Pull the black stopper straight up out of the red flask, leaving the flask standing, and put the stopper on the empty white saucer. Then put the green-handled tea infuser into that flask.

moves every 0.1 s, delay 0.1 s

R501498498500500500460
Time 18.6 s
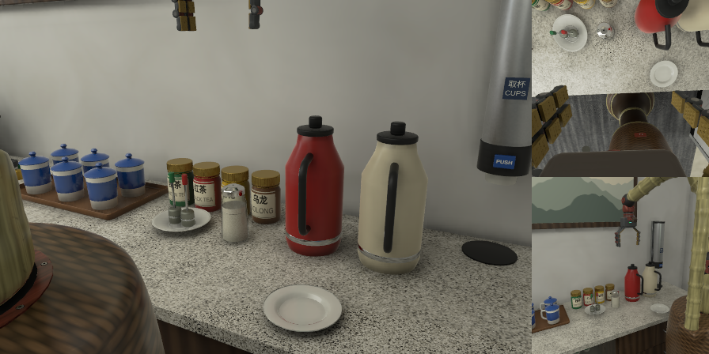C519 R480500456500600501589500454132e449401359

R506501501500500500460
R515505504500500500460
R526510508
R535513512
R540516514500500500460
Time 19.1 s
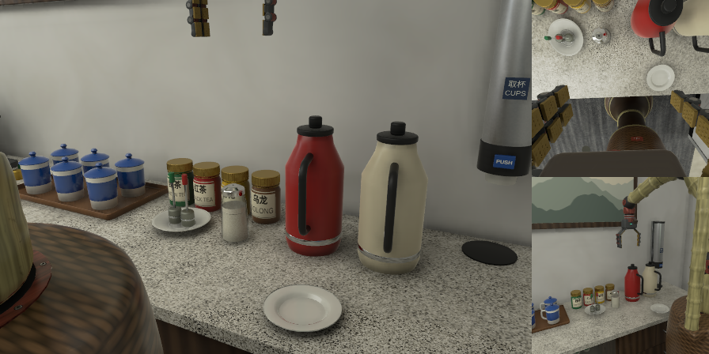C519 R488503459500600500589500454127e452403363

R543517514501500500460
R543519514501500499460
R543520514501500499460
R540521514500500499460
R538521513500500499462
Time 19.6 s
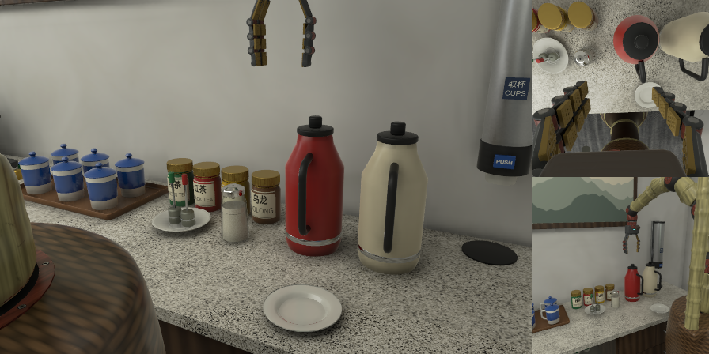C519 R511514467499600500589501454084e464412376

R532520511
R526518508
R518515505
R513511503
R507506501
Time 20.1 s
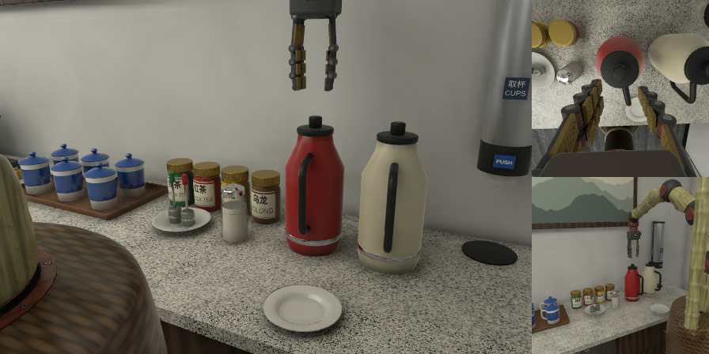C519 R526524473500600499589500454050e474423386

R502502500
hold
hold
R500498499
hold
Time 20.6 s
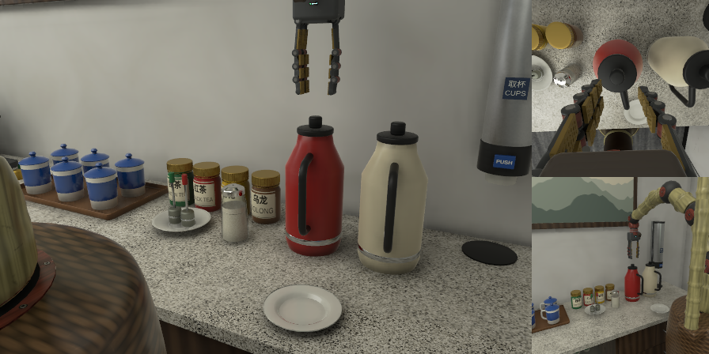C519 R527526473500600500589500454050e475424387

hold
R500497498
hold
R500497497
hold
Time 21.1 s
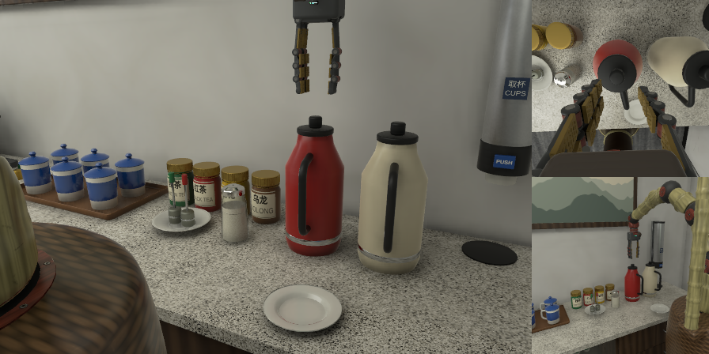C519 R527525473500600500589500454050e475424386

hold
R500507501
R500516504
R499523504
R499523503
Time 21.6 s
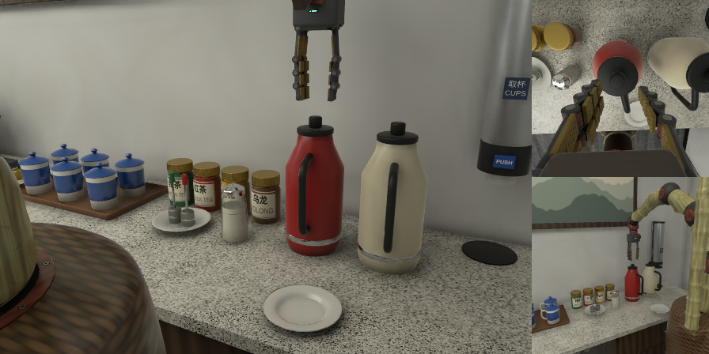C519 R527530474500600500589500454050e476426388

R499522501
R500519499
R500515498
R500511498
hold
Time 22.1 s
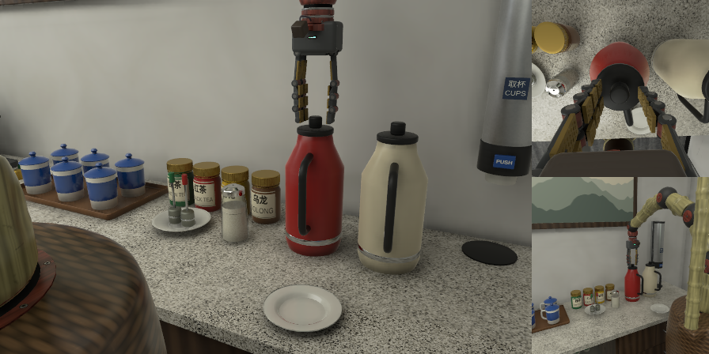C519 R526541475500600499589500454050e478430391

hold
R500498498
hold
hold
hold
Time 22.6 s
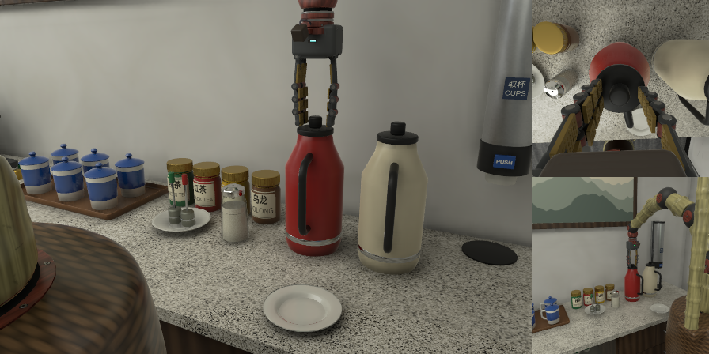C519 R527542475500600500589500454050e478431391

R500498499500500500460
R500498499500500500460
R500498499500500500460
hold
hold
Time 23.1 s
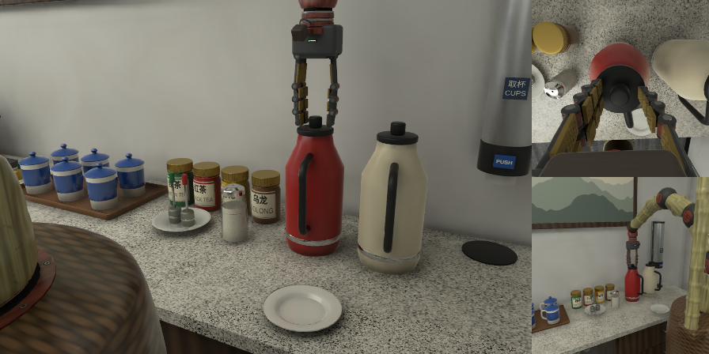C519 R527542476500600500589500454050e478431392

R500498498501500500460
R500498498501500500460
hold
hold
hold
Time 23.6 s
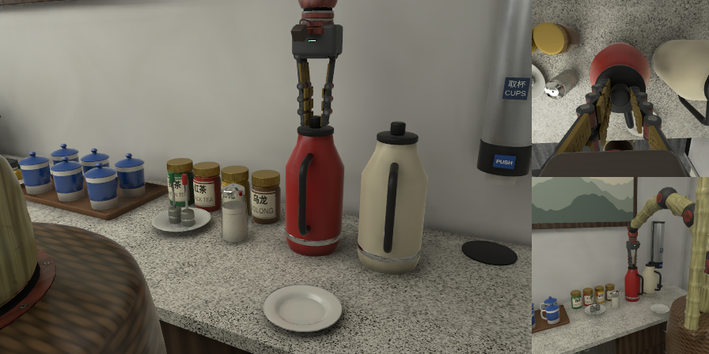C519 R527542475500600500589500454026e478431391

R500496498
R500492498
R501486498
R500483498
R500480499
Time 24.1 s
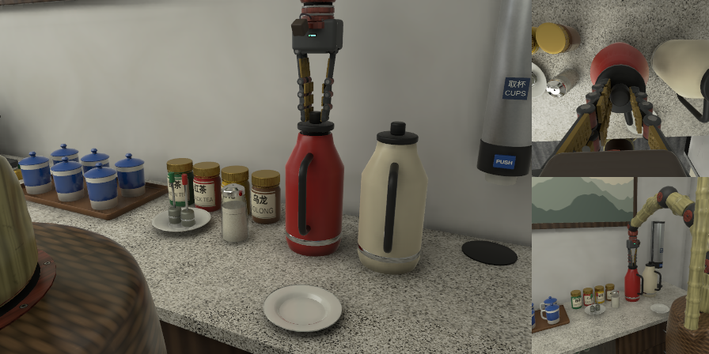C519 R527539475500600500589500454026e477430391

R500478499
R500482499
hold
hold
hold
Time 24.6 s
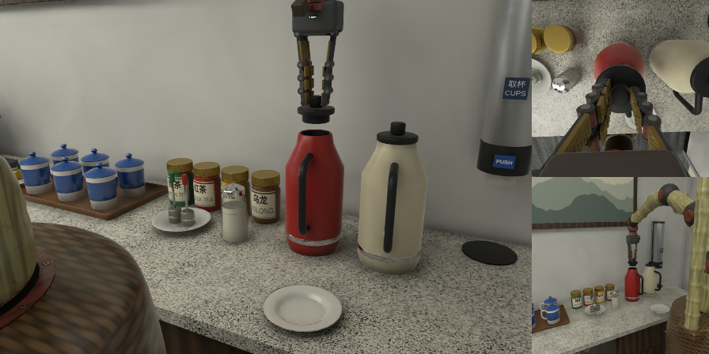C519 R527532475500600500589500454026e476427389

hold
R498496487
R496495474
R494496462
R493499455
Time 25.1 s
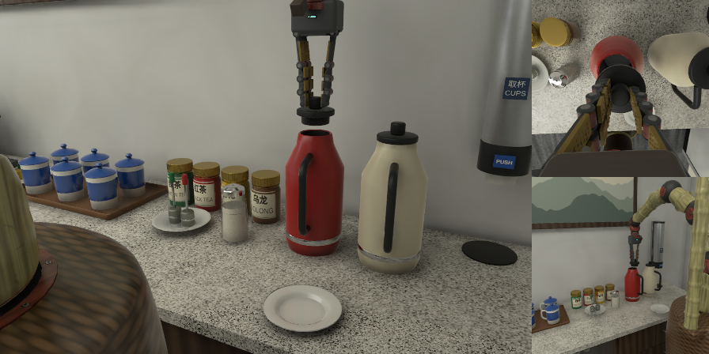C519 R525531469500600501589500455026e475424385

R492505451
R492512450499500501500
R492519451
R493523453
R493527456
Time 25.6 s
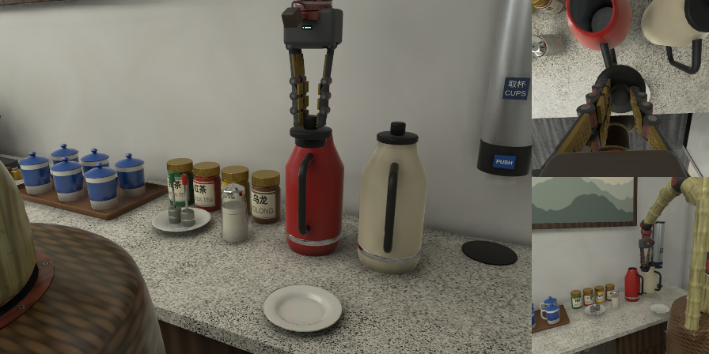C519 R521538443500600501589501454026e470414370

R493530458
R493534461
R494537463
R494541467
R495543471
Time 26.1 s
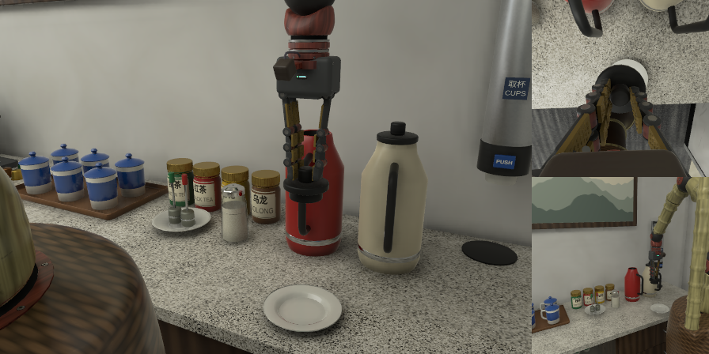C519 R517557422500600500589500454026e471414364

R496546476
R496547480
R496546484
R497543488
R498537492
